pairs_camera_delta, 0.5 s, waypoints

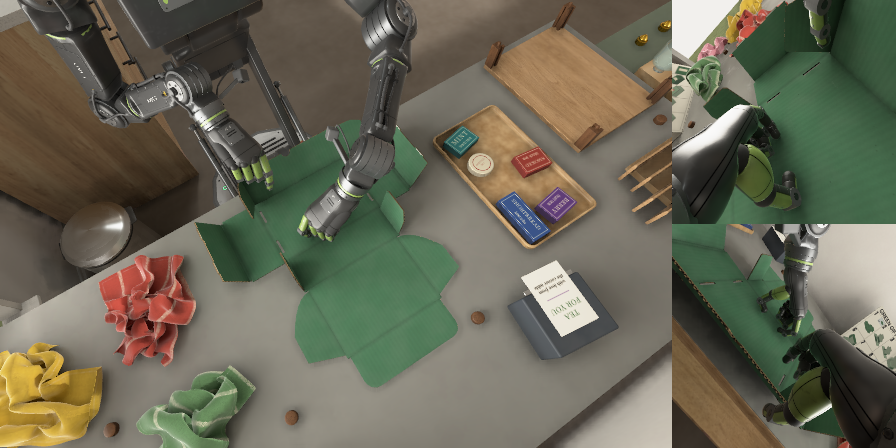R -171 -102 796, 9 61 78, 73 49 -47, 41, tips 15 8 124, 15 84 126, 6 44 74, -10 40 66, -21 39 60. L -21 3 808, 6 40 91, 83 -53 18, 30, tips 15 -16 107, 16 -78 108, 6 -43 74, -10 -40 66, -21 -39 60. Base. Camera 741, -6 -39 -92

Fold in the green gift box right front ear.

R: position x=+12 y=+3 z=-5 rotation rx=+0.0 ry=-0.1 rz=-0.1 grip=-26 thumb thumb_x=+0 thumb_y=+18 thumb_z=+0 index index_x=+0 index_y=-18 index_z=-1 middle middle_x=+0 middle_y=+0 middle_z=+0 ring ring_x=+0 ring_y=+0 ring_z=+0 little little_x=+0 little_y=+0 little_z=-1 | L: position x=+2 y=+0 z=+14 rotation rx=+0.8 ry=+0.2 rz=+0.0 grip=+3 thumb thumb_x=+1 thumb_y=+3 thumb_z=+0 index index_x=+0 index_y=-2 index_z=+2 middle middle_x=+0 middle_y=+0 middle_z=+0 ring ring_x=+0 ring_y=+0 ring_z=-1 little little_x=+0 little_y=+0 little_z=+0
